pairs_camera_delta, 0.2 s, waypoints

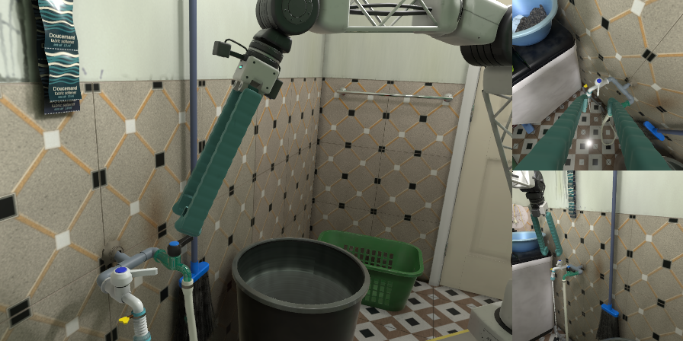R -127 81 706, -44 89 13, -25 -27 93, 60. Camera 1240, 4 -96 -27

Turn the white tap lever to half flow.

done
